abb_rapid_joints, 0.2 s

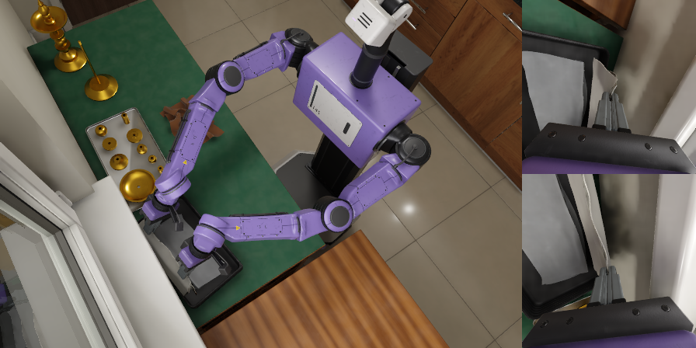R joints 106 5 53 46 90 61 -66, 762 -101 144, 53 0 -85, 85 0 53, 3. L joints 81 2 119 40 -111 -88 -30, 761 68 142, 53 1 -85, 85 0 53, 3. Torso joints 692. Base. Camera 797 327 1335, -31 -27 -91, -76 65 7
T_ROB_R: MoveAbsJ [106.1,5.4,53.4,45.6,89.5,60.9,-66.1], vmax, fine, tool0;
T_ROB_R: g_MoveTo 3.1;
T_ROB_L: MoveAbsJ [80.6,1.7,118.6,40.2,-110.6,-87.6,-29.9], vmax, fine, tool0;
T_ROB_L: g_MoveTo 3.0;
Set_torso [691.9];
Set_base [0.0,0.0,0.0];

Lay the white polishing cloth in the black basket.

T_ROB_R: MoveAbsJ [104.3,5.4,53.1,45.8,88.7,58.5,-64.2], vmax, fine, tool0;
T_ROB_R: g_MoveTo 0.0;
T_ROB_L: MoveAbsJ [79.3,1.7,117.0,39.8,-111.4,-84.8,-30.2], vmax, fine, tool0;
T_ROB_L: g_MoveTo 0.0;
